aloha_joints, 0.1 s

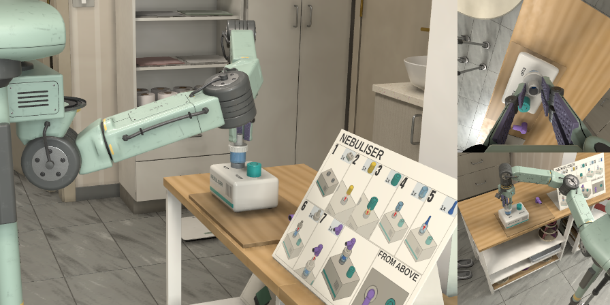R joints 21 106 -78 82 -76 104 -45, 741 211 176, 0 0 -100, 94 33 0, 29. Torso joints 589. Camera -118 -1419 624, 44 86 -26, 89 -45 2
[0.358, 1.842, -1.368, 1.430, -1.325, 1.806, -0.780, 0.24, 0.589]

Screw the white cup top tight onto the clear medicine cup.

[0.358, 1.841, -1.368, 1.430, -1.326, 1.807, -0.785, 0.24, 0.589]
